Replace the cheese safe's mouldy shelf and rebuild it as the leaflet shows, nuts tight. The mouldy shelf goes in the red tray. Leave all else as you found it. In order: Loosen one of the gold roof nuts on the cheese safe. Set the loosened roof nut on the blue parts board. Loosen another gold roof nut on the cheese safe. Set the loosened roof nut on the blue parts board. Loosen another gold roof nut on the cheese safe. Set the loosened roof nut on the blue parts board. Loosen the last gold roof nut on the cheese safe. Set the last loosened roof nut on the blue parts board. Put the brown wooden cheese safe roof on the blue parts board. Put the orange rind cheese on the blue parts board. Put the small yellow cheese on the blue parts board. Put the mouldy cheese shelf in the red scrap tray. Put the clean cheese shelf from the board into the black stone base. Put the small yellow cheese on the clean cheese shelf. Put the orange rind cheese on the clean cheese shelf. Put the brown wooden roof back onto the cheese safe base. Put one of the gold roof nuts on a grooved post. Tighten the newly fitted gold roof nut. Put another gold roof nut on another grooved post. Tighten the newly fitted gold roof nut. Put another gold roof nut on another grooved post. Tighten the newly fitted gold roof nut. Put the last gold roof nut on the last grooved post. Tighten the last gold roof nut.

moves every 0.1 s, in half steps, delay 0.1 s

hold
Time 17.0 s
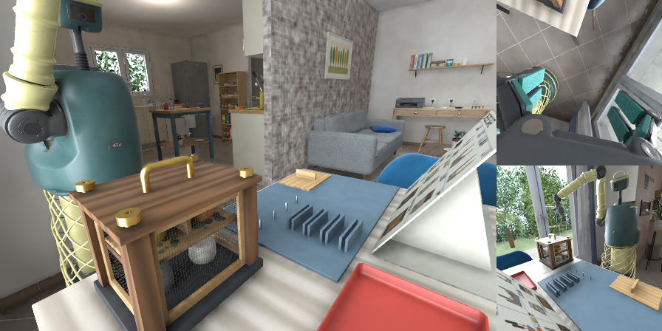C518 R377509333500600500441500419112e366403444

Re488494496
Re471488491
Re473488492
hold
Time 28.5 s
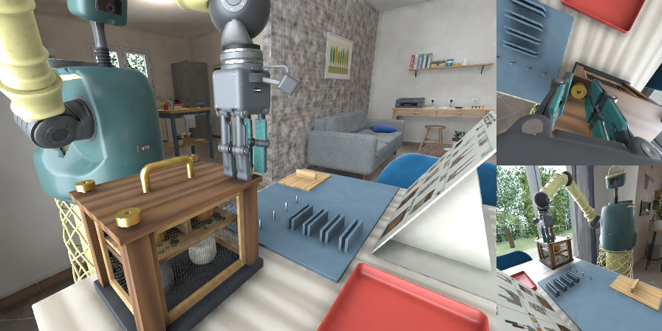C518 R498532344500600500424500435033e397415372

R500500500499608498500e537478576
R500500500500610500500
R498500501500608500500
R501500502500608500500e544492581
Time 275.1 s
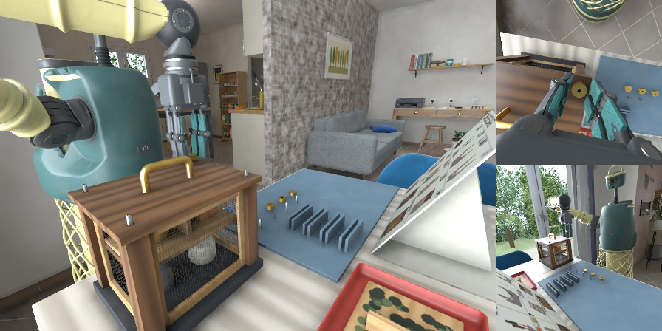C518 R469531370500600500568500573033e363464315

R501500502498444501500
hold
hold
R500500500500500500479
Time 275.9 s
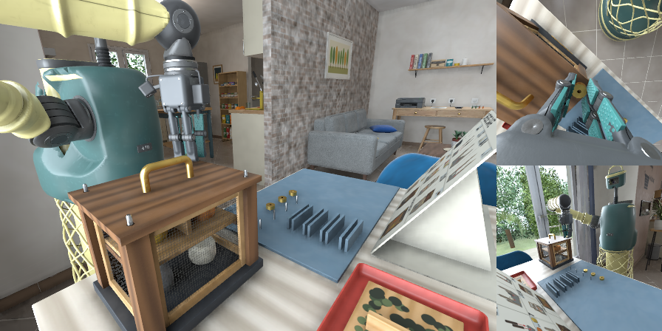C518 R469532370500600500534500594021e363466314

R501498502502572499500e495484507
R501498502499594498500
R501498502499604498500e495474512
R501498502501604497500
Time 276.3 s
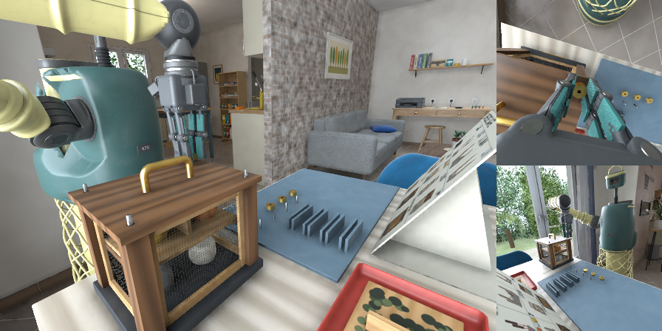C518 R469532370500600500581500559021e363462316

R503498501502604499500e496472514
R501498502501606497500
R501500502499604498500e495470515
R501500502500604500500
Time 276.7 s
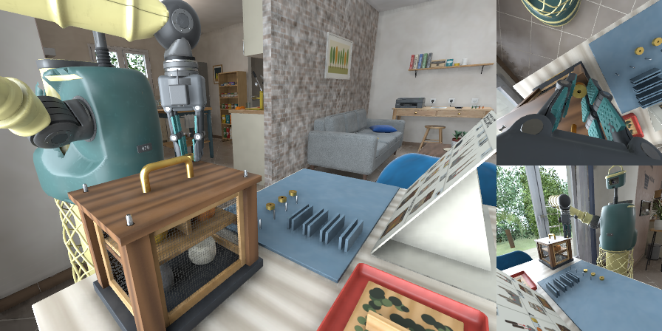C518 R469532370500600500599500484021e362455320

R501500502500604500500e498466520
R501500502499604498500
R501500502499606498500e497464523
R501500502499606498500
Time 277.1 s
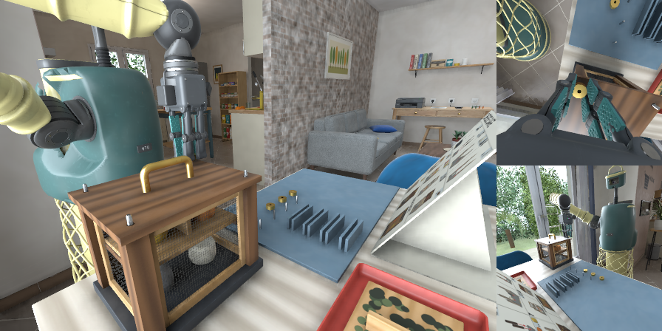C518 R469532370500600500557500418021e361447324

R501500502499604498500e497460527
R501500502499606498500
R501500502501608497500e499454535
R501500502502610499500
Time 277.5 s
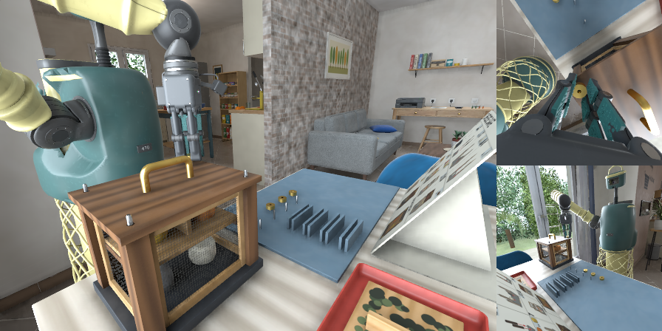C518 R469532370500600500480500402021e361438331

R501500502500610500500e503450542
R501500502500608500500
R501500502499608498500e505448553
R501500502499610498500
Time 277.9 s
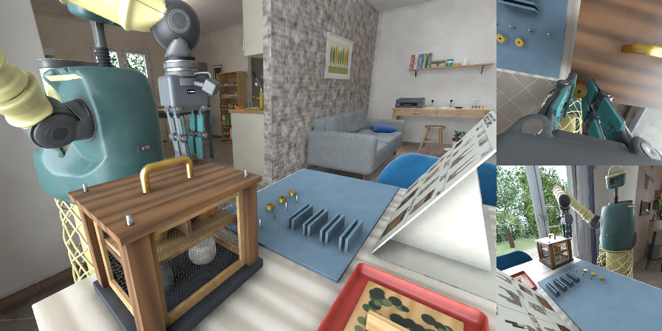C518 R469531370500600500414500449021e362427342

R500502500499610498500e511444563
R501502502500608500500
R501502502500610500500e517442578
R499502503499610498500e520446583
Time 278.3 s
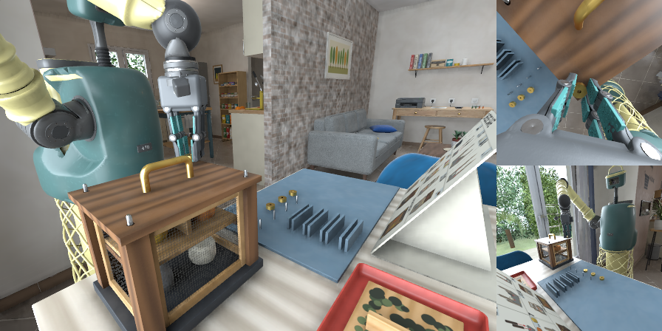C518 R469531370500600501405500530021e365414357

R500502500499588498500
R500502500498544501500
R500502500498512501500
hold
